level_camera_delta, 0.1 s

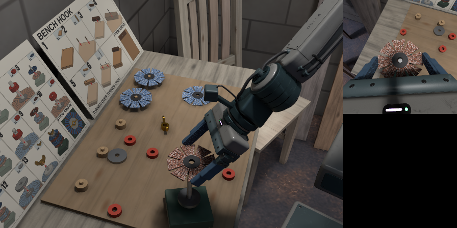R 49 575 534, -63 77 -8, -13 -1 99, 99. Base. Camera 767, 0 65 76, 100 -1 0

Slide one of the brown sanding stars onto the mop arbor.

R500512500500500500490 B500500500
